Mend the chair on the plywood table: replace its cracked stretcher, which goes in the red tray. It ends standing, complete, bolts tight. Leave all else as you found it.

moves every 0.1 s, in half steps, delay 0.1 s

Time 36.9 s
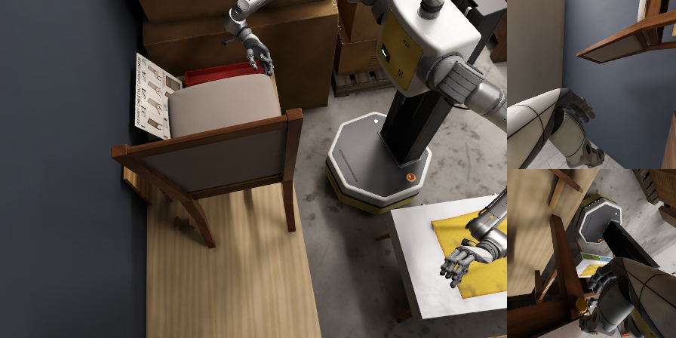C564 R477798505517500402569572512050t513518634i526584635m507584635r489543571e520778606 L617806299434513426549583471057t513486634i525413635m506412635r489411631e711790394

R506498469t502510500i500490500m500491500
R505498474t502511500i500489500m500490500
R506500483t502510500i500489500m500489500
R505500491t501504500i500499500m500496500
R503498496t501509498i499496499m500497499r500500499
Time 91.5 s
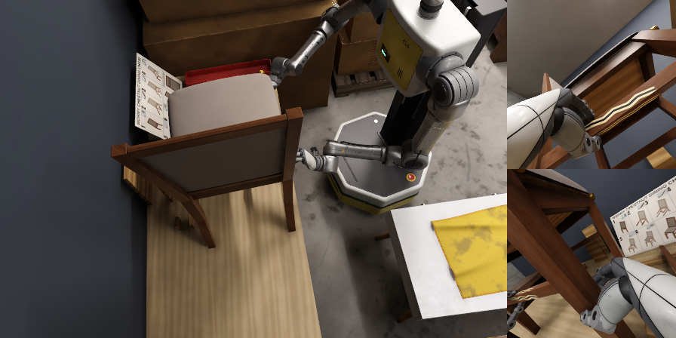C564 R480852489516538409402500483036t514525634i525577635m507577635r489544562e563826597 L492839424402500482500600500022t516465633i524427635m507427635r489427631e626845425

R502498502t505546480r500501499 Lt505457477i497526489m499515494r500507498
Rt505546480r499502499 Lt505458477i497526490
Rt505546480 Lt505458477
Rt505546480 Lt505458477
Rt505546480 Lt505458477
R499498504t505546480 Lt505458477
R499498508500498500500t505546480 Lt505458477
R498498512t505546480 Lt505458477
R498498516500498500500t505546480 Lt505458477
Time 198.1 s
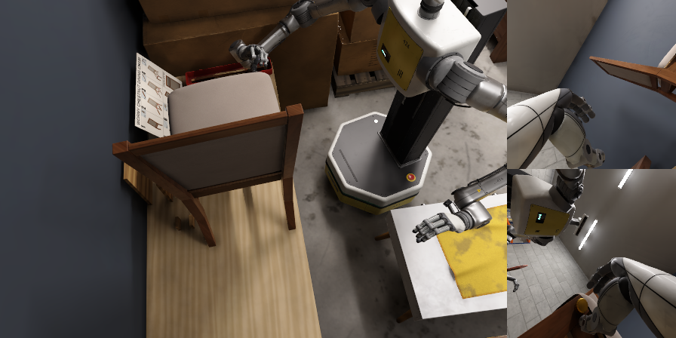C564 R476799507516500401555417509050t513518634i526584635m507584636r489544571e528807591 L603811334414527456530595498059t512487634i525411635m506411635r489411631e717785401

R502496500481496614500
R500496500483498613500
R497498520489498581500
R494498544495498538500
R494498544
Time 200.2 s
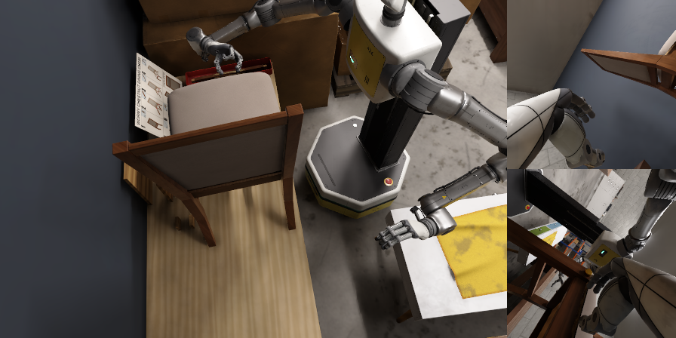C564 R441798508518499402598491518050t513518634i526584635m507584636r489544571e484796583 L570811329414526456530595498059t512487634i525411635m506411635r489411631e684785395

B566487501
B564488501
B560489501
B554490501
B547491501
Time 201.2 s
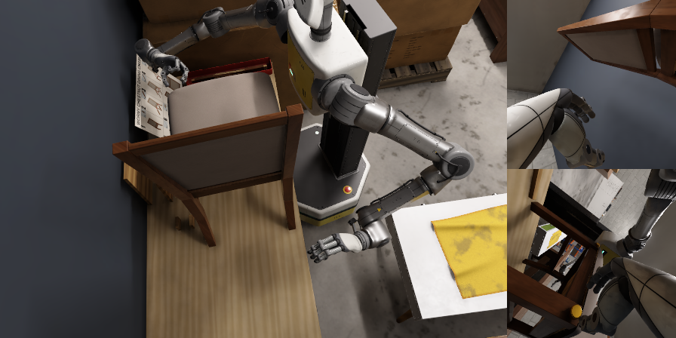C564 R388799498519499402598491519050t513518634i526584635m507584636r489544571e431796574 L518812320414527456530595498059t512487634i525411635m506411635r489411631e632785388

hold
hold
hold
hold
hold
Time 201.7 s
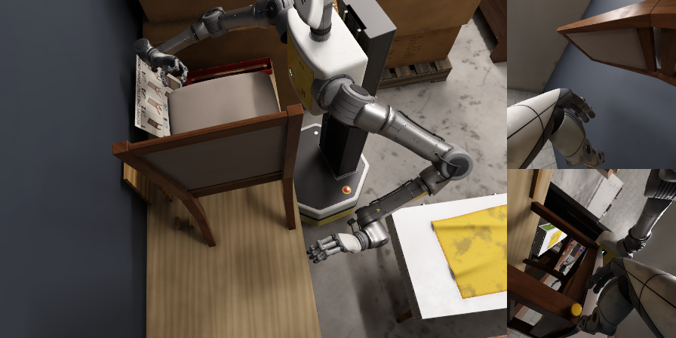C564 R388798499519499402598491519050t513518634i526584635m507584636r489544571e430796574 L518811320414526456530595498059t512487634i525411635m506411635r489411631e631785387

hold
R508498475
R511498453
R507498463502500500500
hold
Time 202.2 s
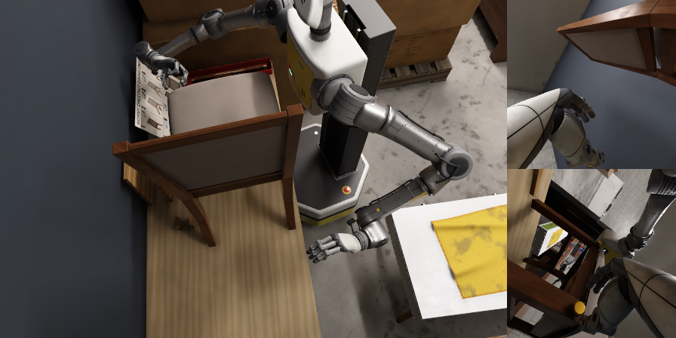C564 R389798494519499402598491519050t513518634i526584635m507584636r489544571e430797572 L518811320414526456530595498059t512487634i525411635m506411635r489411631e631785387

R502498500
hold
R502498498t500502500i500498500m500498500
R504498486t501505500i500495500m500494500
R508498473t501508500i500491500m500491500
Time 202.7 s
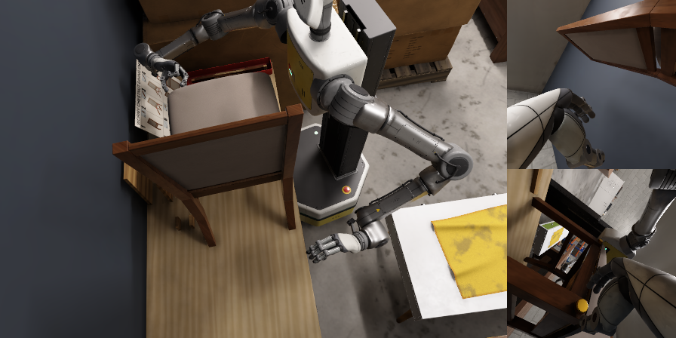C564 R389798492518500402598491518049t513518634i526583635m506583636r489544571e429797572 L518811320414526456530595498059t512487634i525411635m506411635r489411631e631785387

R508498469t502510500i500490500m500490500
R508498473t502511500i500489500m500489500
R506498483t502510500i500492500m500494500
R506498489t501505500i500494500m500494500
Rt500505498i499497499m500497498
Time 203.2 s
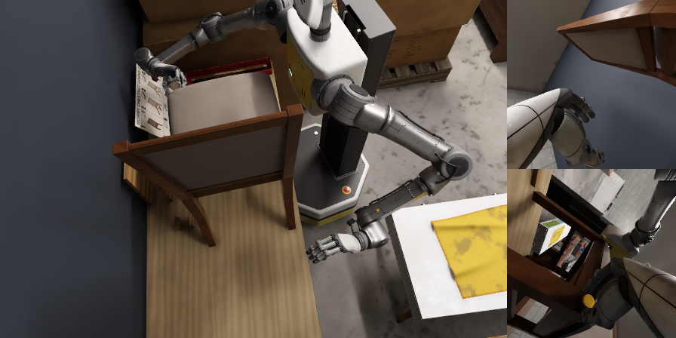C564 R390798485518500402598491518023t515530635i526569636m506569636r489544571e429798569 L518811320414526456530595498059t512487634i525411635m506411635r489411631e631785387

Rt502520493i498490496m500490495r500500498
Rt504534486i497484494m499485493r500500497
Rt504538483i497482493m499484492r500500497
Rt504538484m499484493r500500497
Rt504537484i497481493r500500497
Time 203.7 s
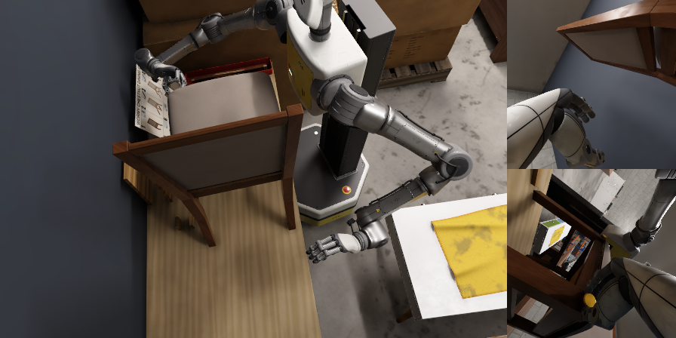C564 R391798484518500402598491518019t515532634i525567635m506566634r489544568e429798569 L518811320414526456530595498059t512487634i525411635m506411635r489411631e631785387

Rt504537484r500500497
Rt504537484r500501497
Rt504537484r500501497
R502498500500500498500t504537483r500501497
R502498500503500482500t504537483r500501497
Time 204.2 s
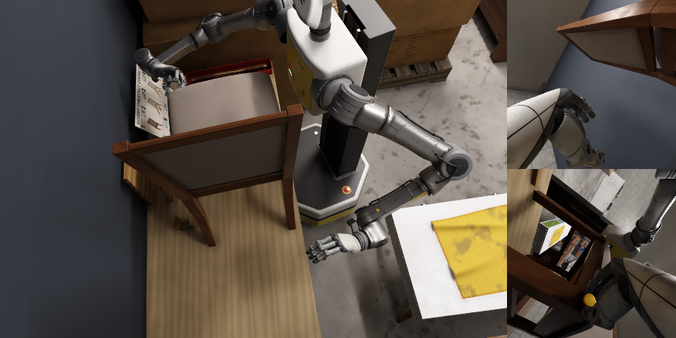C564 R391798484518500402598491518018t515532634i525567635m505566634r489545564e429798569 L518811320414526456530595498059t512487634i525411635m506411635r489411631e631785387

R504498501506500460500t504537484
R504498501512500431500t503537484r500501499
R504498501517500407500t503537484r500501499
R504498499519500398500t503537484
R504498501517500393500t503537484
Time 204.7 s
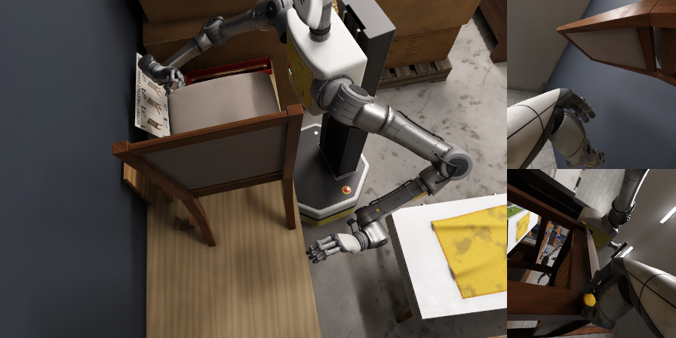C564 R390798484518501402584448516018t516532634i525567635m505565634r489546560e432803567 L517811320414526456530595498059t512487634i525411635m506411635r489411631e631785387

R504500501517502393500t503537484
R504498501517502393500t503537483
R504498501519502394500t503537483
R504498501519500394500t503537484
R504498501517502393500t503537484
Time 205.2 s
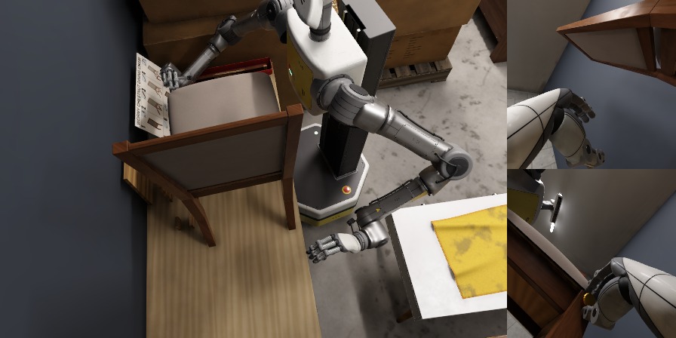C564 R390798484519501402506400501018t515532634i525567635m505565634r489547560e446812578 L518811320414526456530595498059t512487634i525411635m506411635r489411631e631785387

R506498501517502395500t502537484
R506496501519502396500t502537484
R504496501519500394500t502537484
R504496501519502394500t502537484m501486494
R504496499521502394500t502537484i497482493
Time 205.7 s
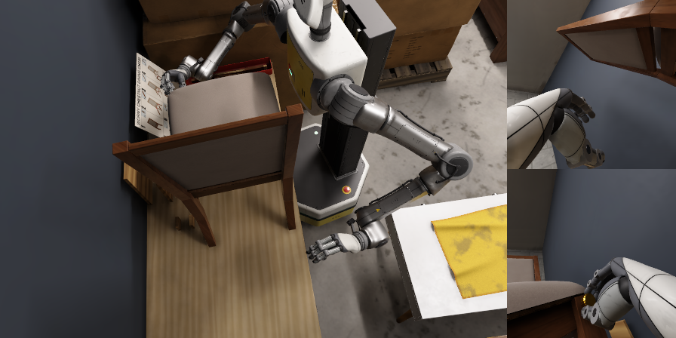C564 R390798484519500402423438485018t515531634i526567635m505565634r489547560e461808595 L518811320414526456530595498059t512487634i525411635m506411635r489411631e631785387

R504496499521500394500t502536485
R504496499519500396500t501535485i497483494m500486494
R504496499521500396500t501534486i497484494m500487494
R504494499521498396500t501533486
R502494498521498396500t501533486
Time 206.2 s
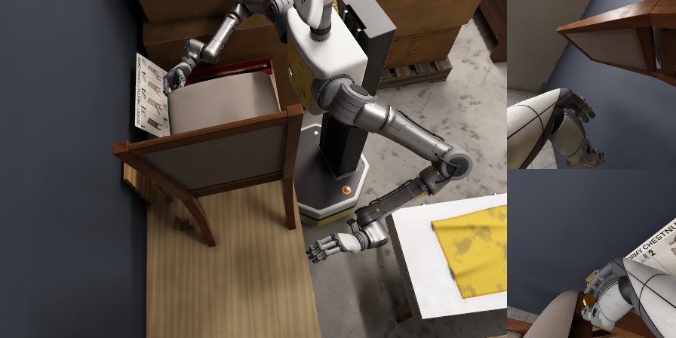C564 R390799484518499402406530483018t515532634i526567635m507566635r489547560e462796605 L518811320414526456530595498059t512487634i525411635m506411635r489411631e631785387

R500496498521498396500t501533486
R500496500521498396500t501535485m499486494
R500496500521498396500t502536485i497483494
R500496500521498394500t502537484
R502496498521496394500t502537484
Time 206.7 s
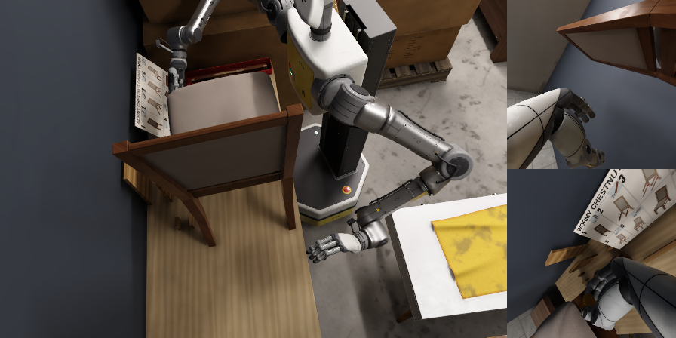C564 R391799484517499401470595494018t515531634i526566635m507566635r489547560e444767606 L518811320414526455530595498059t512487634i525411635m506411635r489411631e631785387

R500496498519496396500t502536485
R500496498518498400500t501535485i496484494
R500496498514498415500t501534486
R500498498511498435500t501534486m499487494
R500498498505498464500t501533486
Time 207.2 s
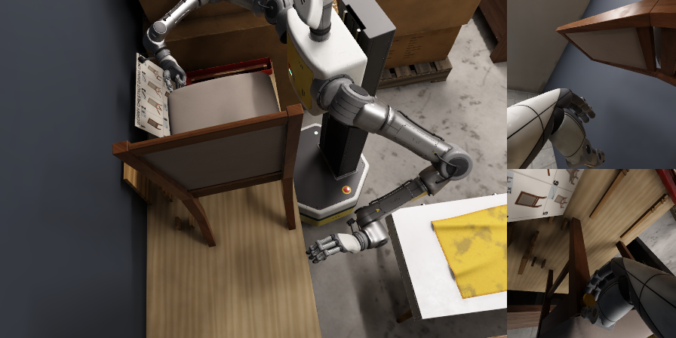C564 R391798484518500402556582510018t515532634i527567635m507566635r489547560e431767593 L517812320414527456530595498059t512487634i525411635m506411635r489411631e631785387

Rt501533487
R502498498t501533487
Rt501534486m500486494
Rt501526491i497487496m500490496
Rt500509498i499496499m500496499
Rt500499500i500501500m499500500
Rm500501500
Rt500499500i500501500
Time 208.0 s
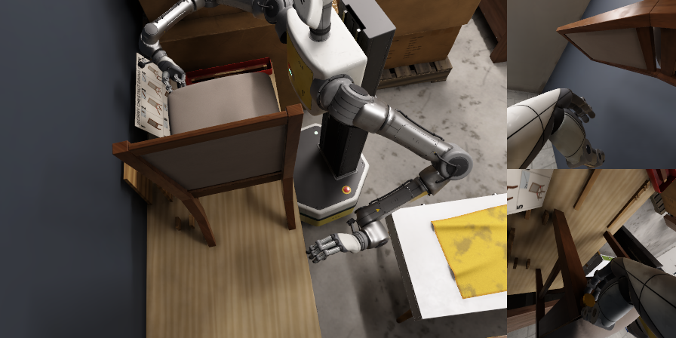C564 R391798484519500402568572513020t515530634i527568635m506567636r489547560e428768590 L518811320414526456530595498059t512487634i525411635m506411635r489411631e631785387

R500498498500500500500i500501500m500501500
Rt500498500i500503500m500503500
Rt499495500i499507500m500508500r500499503
Rt499492500i499512500m500513500r500499505
Rt499491500i499516500m500517499r500499506
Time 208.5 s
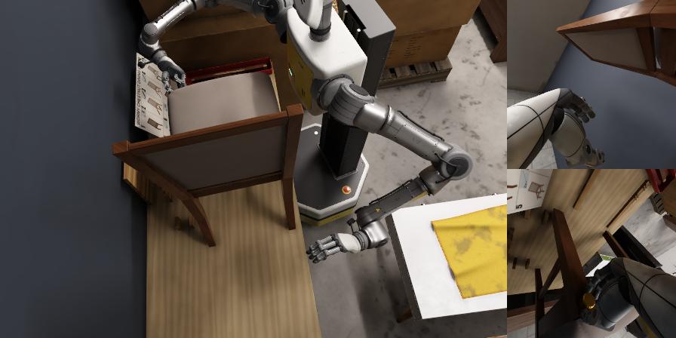C564 R391798484519500402568572513027t515527634i526571635m506570635r489546561e428768590 L518811320414526456530595498059t512487634i525411635m506411635r489411631e631785387

Rt499493500i499516500m500516499r500499506
Ri499513499m500507499r500499505
Rm500499501r500498504
Ri500503500m500495501r500499503
Ri500497501
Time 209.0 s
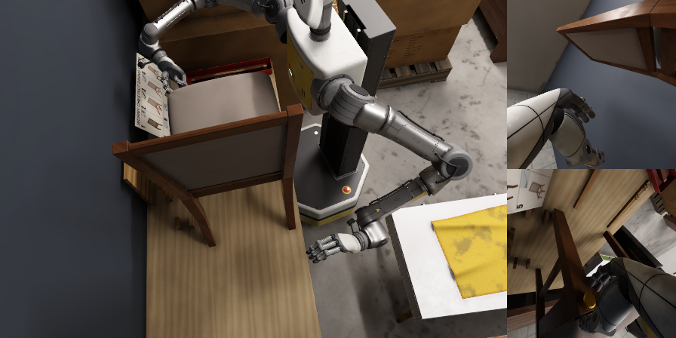C564 R391798484519500402568572513055t513518634i525591634m506588634r489544570e428768589 L518811320414526456530595498059t512487634i525411635m506411635r489411631e631785387

Ri500495501
Ri501493501
Ri501493500
Ri501494500
hold
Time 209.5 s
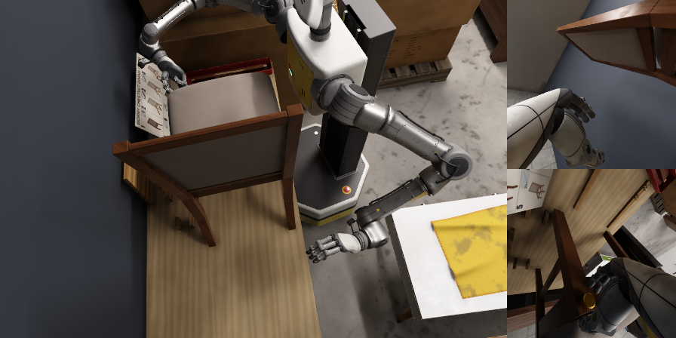C564 R391798484519500402568572513051t513517634i526586635m506584635r489544571e428768589 L518811320414526456530595498059t512487634i525411635m506411635r489411631e631785387

R502498500i500497500
R501498504
R500498512
R496500532i500501500
R494500546497500508500
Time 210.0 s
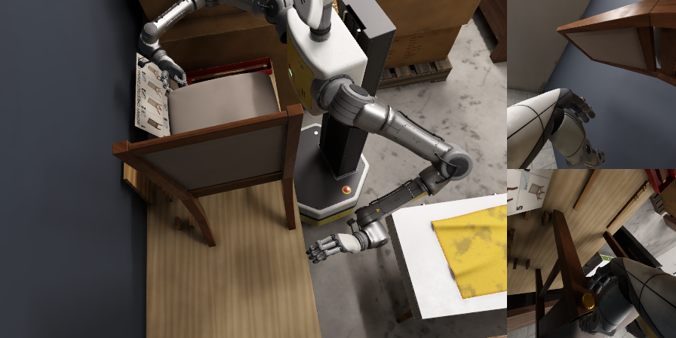C564 R390798486519500402568572513049t513518634i526582635m506584635r489544571e428768590 L518811320414526456530595498059t512487634i525411635m506411635r489411631e631785387

R495498536492500545500i500502500
R500500516484500587500
R504498503481500608500
R504498501480502612500
R502496500480502614500
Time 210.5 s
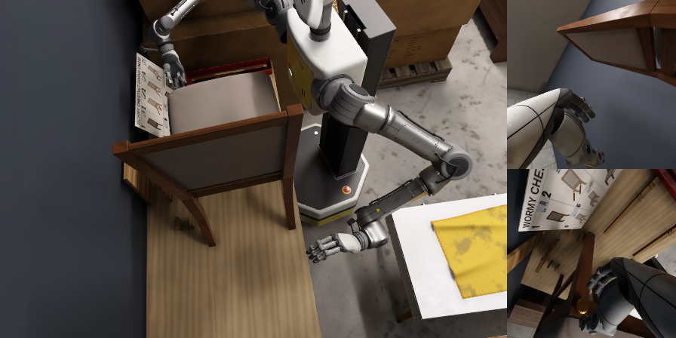C564 R389799491519500402514599503050t513518634i526584635m506584635r489544571e438765601 L518811320414526456530595498059t512487634i525411635m506411635r489411631e631785387

R502498502480502614500
R502498502478502614500
R504496501476500614500e565560527
R506496499476500614500
R506496499476500614500
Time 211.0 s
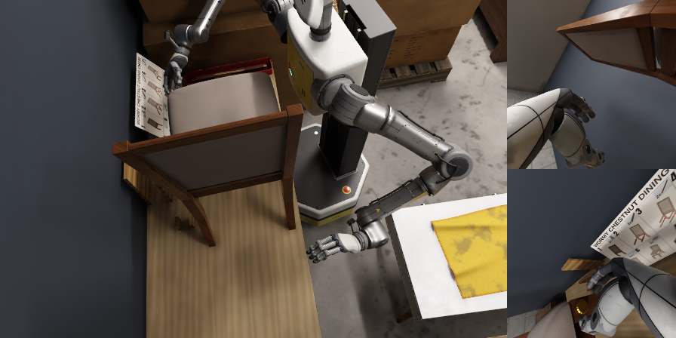C564 R389799491519501402424563486050t513518634i526584635m506584635r489544571e454769612 L518811320414526456530595498059t512487634i525411635m506411635r489411631e631785387

R504498501476502614500
R502500500476502614500
R502502500476502612500
R502500500476500614500
R504502499476500614500
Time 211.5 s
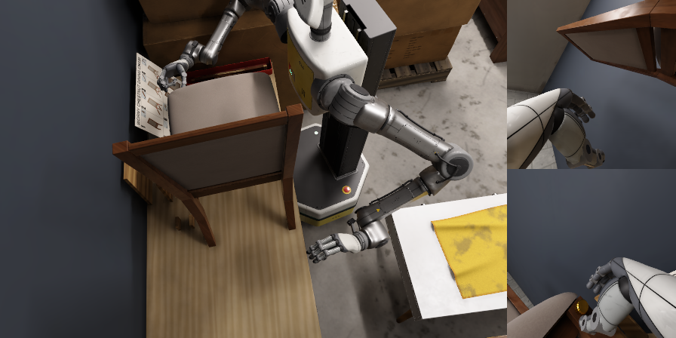C564 R389798492518502402408465483050t513518634i526584635m506584635r489544571e462792608 L518811320414526456530595498059t512487634i525411635m506411635r489411631e631785387

R504502499476498614500
R504502499476498612500
R503500496478496612500
R503500496478496612500
R502500498480496614500
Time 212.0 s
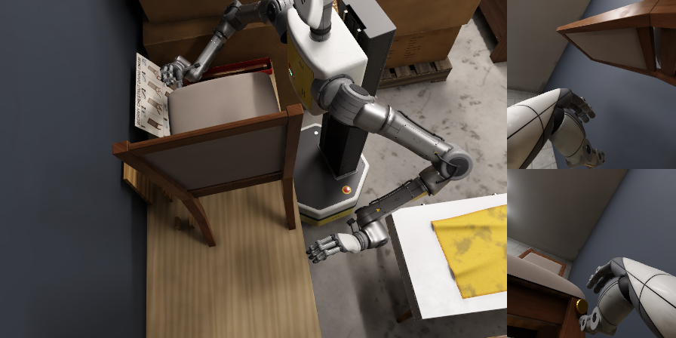C564 R389798492517500401483401497050t513518634i526584635m506584635r489544571e451804591 L518811320414527456530595498059t512487634i525411635m506411635r489411631e631785387

R502500498480498614500
R502498498480498614500
R502496498480496612500
R502496498482496615500
R500498500482498615500
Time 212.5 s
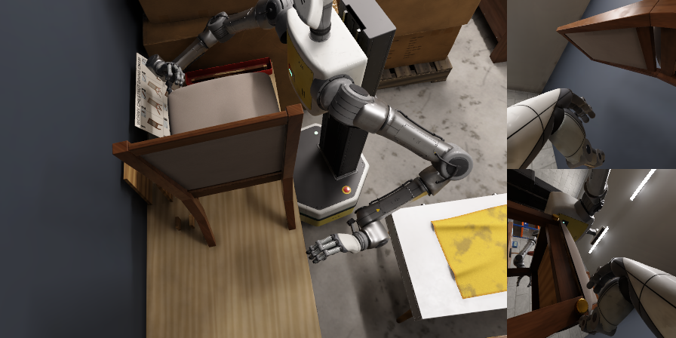C564 R389798491517499401575435513050t513518634i526584635m506584635r489544571e435803574 L518811320414526456530595498059t512487634i525411635m506411635r489411631e631785387

R500496502483498607500
R502496502490496567500
R502498500498496528500
hold
hold
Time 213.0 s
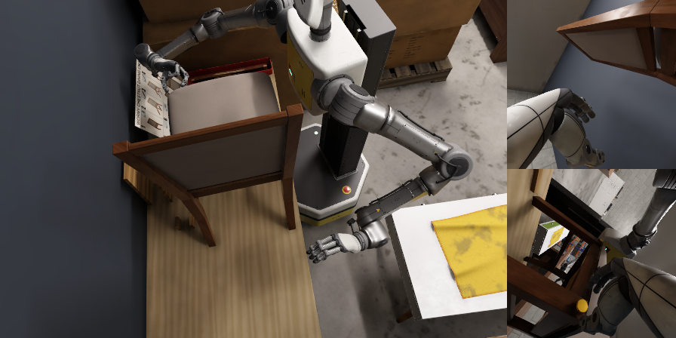C564 R389798491519500402598492519050t513518634i526584635m506584635r489544571e429796573 L518811320414526456530595498059t512487634i525411635m506411635r489411631e631785387

R504498488t500502500i500498500m500498500
R506498475t501505500i500495500m500495500
R506500471500502498500t501508500i500492500m500492500
R504500474t502510500i500490500m500490500
R505500482t502511500i500489500m500489500
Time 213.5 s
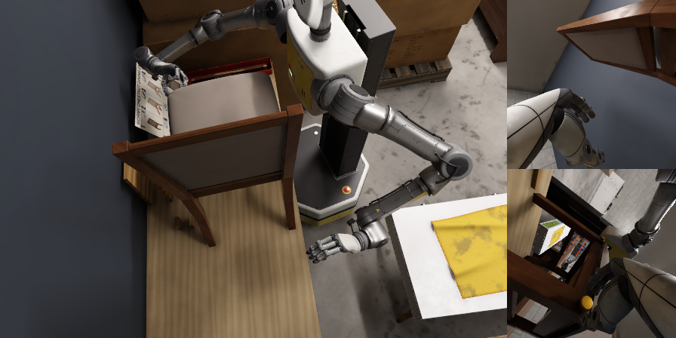C564 R390799486518500402598491518038t514524634i526577635m506578635r489544571e428796571 L518812320414526456530595498059t512487634i525411635m506411635r489411631e631785387

R504498488t502510500i500489500m500489500
Rt501508500i500495500m500495500
Rt500499500i499499500m500499500
Rt501514495i498493497m500493496r500500498
Rt503528489i497486495m500486493r500500497
Rt504537484i497481493m499481491r500500497
